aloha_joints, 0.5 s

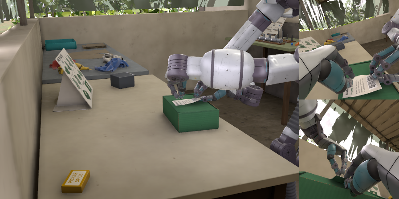R joints 54 24 -84 105 114 97 -76, 649 8 889, 90 -15 -41, 36 -27 89, 0, tips 21 44 152, 29 61 153, 6 63 154. L joints 75 26 -57 66 113 -76 -57, 737 7 908, -33 -33 -88, -8 94 -32, 0, tips 20 -50 151, 32 -65 155, 5 -63 154. Torso joints 502. Base. Camera 1290 1265 1285, -30 -91 -28, -95 32 -3
[1.311, 0.446, -0.988, 1.153, 1.977, -1.335, -1.000, 0.00, 0.020, -0.050, 0.151, 0.032, -0.065, 0.155, 0.005, -0.063, 0.154, 0.939, 0.426, -1.468, 1.827, 1.997, 1.695, -1.320, 0.00, 0.021, 0.044, 0.152, 0.029, 0.061, 0.153, 0.006, 0.063, 0.154, 0.502, 0.000, 0.000, 0.000]

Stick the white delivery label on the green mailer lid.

[1.286, 0.428, -0.986, 1.128, 1.964, -1.324, -1.031, 0.00, 0.021, -0.058, 0.149, 0.031, -0.059, 0.153, 0.006, -0.060, 0.153, 0.939, 0.426, -1.467, 1.828, 1.999, 1.695, -1.320, 0.00, 0.022, 0.049, 0.151, 0.029, 0.058, 0.152, 0.006, 0.061, 0.153, 0.502, 0.000, 0.000, 0.000]
